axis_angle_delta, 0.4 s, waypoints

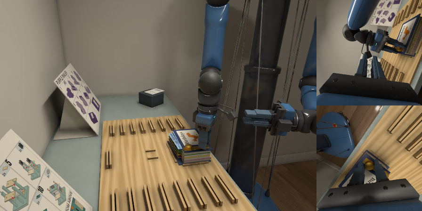R 454 -111 84, 0 0 -100, 100 0 0, 31. L 439 18 210, 41 -91 4, -10 -8 -99, 16. Base. Camera 1136 71 489, -82 -45 -36, -49 87 1

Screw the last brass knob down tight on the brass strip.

right position: 0.0 0.1 0.0; rotation: 0.00 0.00 1.00 54.3; gripper: 3.1
left position: 0.0 0.0 0.0
base: 0.0 0.0 0.0
